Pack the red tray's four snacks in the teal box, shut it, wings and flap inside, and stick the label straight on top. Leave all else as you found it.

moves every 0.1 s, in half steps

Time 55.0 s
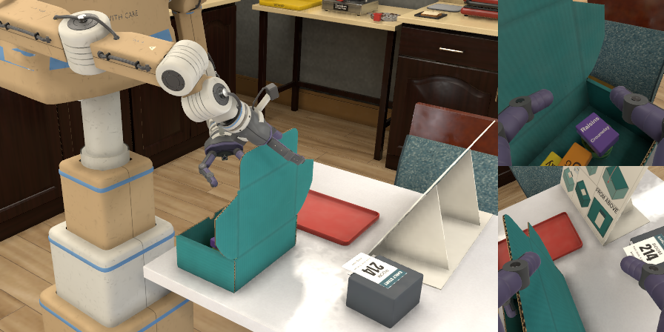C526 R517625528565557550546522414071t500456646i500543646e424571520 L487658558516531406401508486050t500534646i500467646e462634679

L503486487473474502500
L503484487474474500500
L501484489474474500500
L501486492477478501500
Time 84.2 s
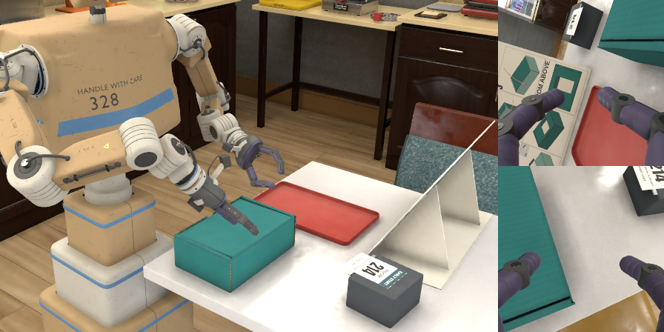C526 R495669526564575519550480416070t500456646i500543646e400631503 L516675597558526423452587493028t500523646i500478646e470661707

Re506508498 Le505518496
hold
R498500501e504504499 L497498500e502510496
Le502508496
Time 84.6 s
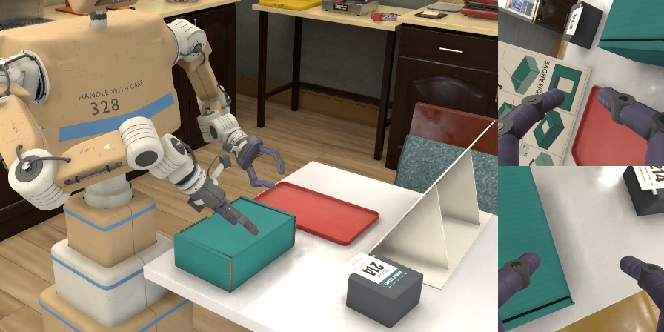C526 R495669526564575519550480416070t500456646i500543646e401632502 L516675597558526423452587493028t500523646i500478646e471664707

hold
hold
hold
L511498485502502496500
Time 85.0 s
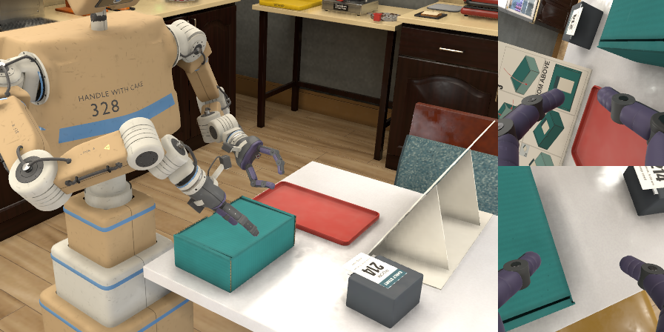C526 R495669526564575520550480416070t500456646i500543646e401632502 L516675597558526423452587493028t500523646i500478646e471664707

L526496468505506493500
L540496448506512492500
L553494435507516489500
L559494427508516488500
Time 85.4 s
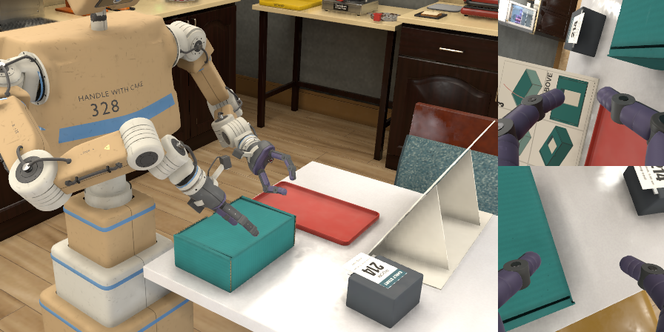C526 R495669526564575519550480416070t500456646i500543646e401632502 L523675588555525420456590499028t500523646i500478646e482664699

L558496423508518488500
R496496501 L556498420510518490500
L553502417510518490500
L548508414510518490500
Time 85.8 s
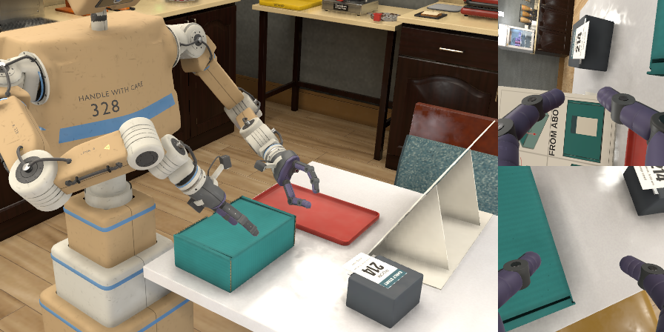C526 R495669526564575519550480416070t500456646i500543646e401632502 L537675569547526415466594510028t500523646i500478646e495663685

L544510415508516488500
L542512413508516488500
L539514413510516490500e534472407
L534518415508514491500
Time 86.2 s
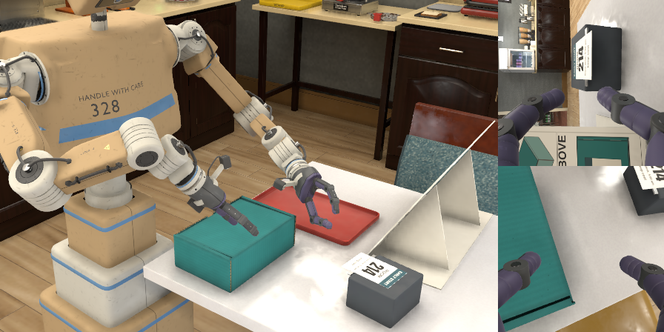C526 R495669526564575519550480416070t500456646i500543646e401632502 L547678550539527412476595519028t500523646i500478646e503659666

L523522421505510493500
L511522439
L502518459
L497510481
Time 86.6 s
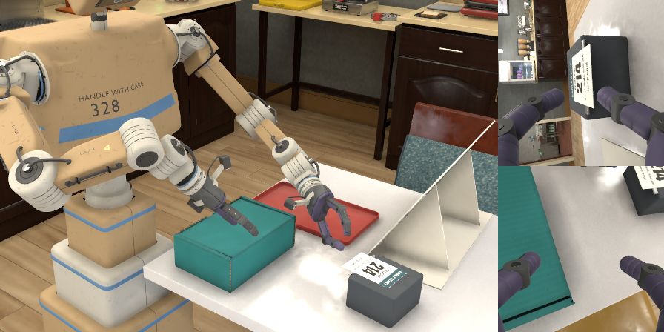C526 R495669526564575520550480416070t500456646i500543646e401632502 L551683536536528411480595522028t500523646i500478646e503656651

hold
hold
hold
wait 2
R498498501 L498500501
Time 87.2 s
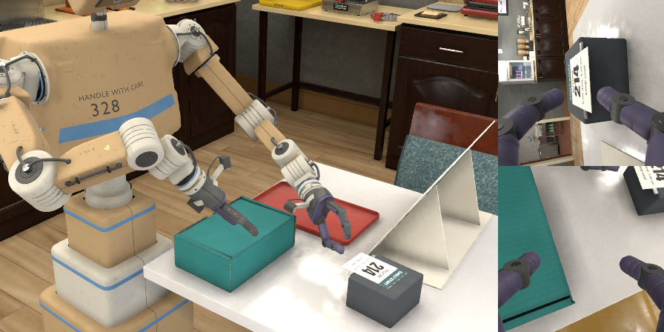C526 R495669526564575520550480416070t500456646i500543646e401632502 L551684535536528411480595522028t500523646i500478646e503656650

Re501496504 Le498486488
Re498490507 Le494478487
Re497486505 Le493472485
Re497488505 L497498503e493476485
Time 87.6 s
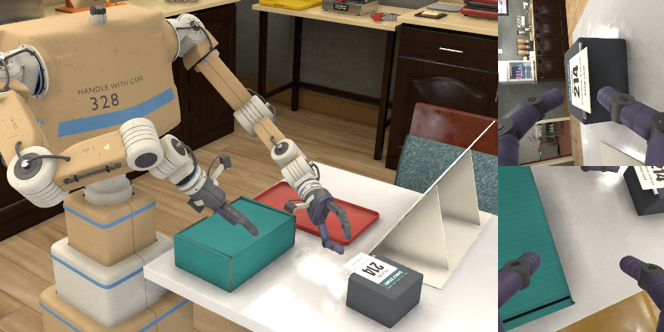C526 R495669526564575520550480416070t500456646i500543646e400630503 L551684535536528411480595522028t500523646i500478646e502653648

Re498490504 L498494501e494480487
Le497488490
hold
hold
L497496503
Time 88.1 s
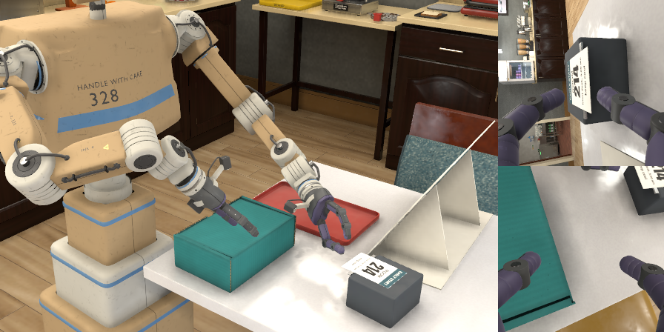C526 R495669526564575520550480416070t500456646i500543646e399629503 L551684535536528411480595522028t500523646i500478646e501650647

hold
L498498501
L504500492
L508504478502502499500
R498496501 L513508471
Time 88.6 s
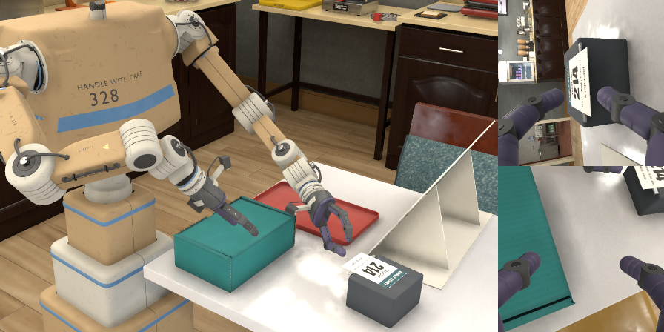C526 R495669526564575519550480416070t500456646i500543646e399629503 L552685533535528411480595522028t500523646i500478646e501649644

L514510467500502500500
L514510470
L509504477
L502498490
